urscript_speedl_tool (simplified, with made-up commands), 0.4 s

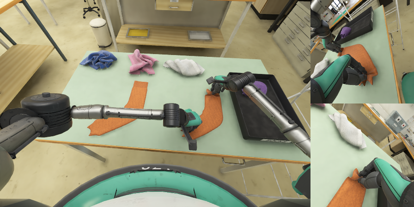R 312 549 428, 0 100 0, 11 0 99, 0, tips 14 40 125, 22 51 126, 2 49 125, -13 47 121, -27 49 110. L 148 550 215, -1 100 0, -90 -1 -43, 0, tips 15 -38 125, 22 -51 126, 5 -51 126, -12 -47 122, -28 -49 110. Base. Head 0 54. Camera 1370, 0 84 54, 100 0 0

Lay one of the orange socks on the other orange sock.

right: speedl(in_tool([0.014, -0.002, -0.104, 0.00, 0.00, 0.00]), a=5)
right: rq_move(254)
right: set_thumb([0.000, 0.000, 0.000])
right: set_index([0.000, 0.000, 0.000])
right: set_middle([0.000, 0.000, 0.000])
right: set_ring([0.000, 0.000, 0.000])
right: set_little([0.000, 0.000, 0.000])
left: speedl(in_tool([-0.008, 0.012, -0.106, 0.00, 0.00, 0.00]), a=5)
left: rq_move(254)
left: set_thumb([0.000, 0.000, 0.000])
left: set_index([0.000, 0.000, 0.000])
left: set_middle([0.000, 0.000, 0.000])
left: set_ring([0.000, 0.000, 0.000])
left: set_little([0.000, 0.000, 0.000])
set_base([0.000, 0.000, 0.000])
set_head([0.00, 0.00])
